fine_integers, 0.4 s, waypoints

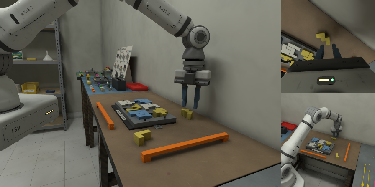R 704 120 58, 0 0 -100, 91 -41 1, 28. Camera 583 -454 221, -9 97 -22, 99 10 2
70407,12041,5808,26350,16988,22,2823

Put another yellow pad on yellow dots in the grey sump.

70421,12041,3569,26329,16988,71,2823
